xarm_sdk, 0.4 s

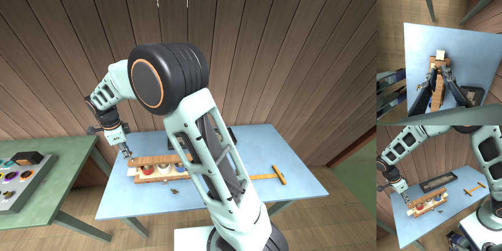R 401 382 199, 0 -1 -100, 93 38 -1, 18. Base. Camera 4 129 717, 74 -6 -67, -8 -100 0
arm.set_servo_cartesian([400.6, 381.8, 198.7, -179.6, 0.3, 112.2])
arm.set_gripper_position(111)
base.move(0.0, 0.0, 0.0)

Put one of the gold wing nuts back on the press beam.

arm.set_servo_cartesian([401.4, 382.4, 194.6, -180.0, 0.2, 112.2])
arm.set_gripper_position(0)
base.move(-0.1, 0.0, 0.0)
